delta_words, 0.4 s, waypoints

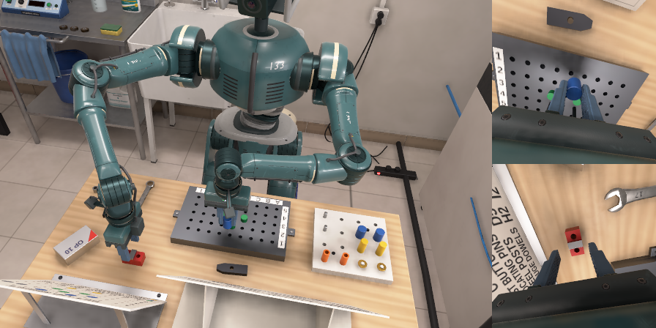R -258 829 557, 0 100 0, 16 0 99, 49. L -11 808 638, 1 100 1, -99 1 14, 24. Base. Camera 874, 3 68 73, 100 -5 0

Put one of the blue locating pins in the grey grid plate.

R right 0 tipaway 0 L left 21 down 14 near 1 tipleft 1 close 24 B500500500
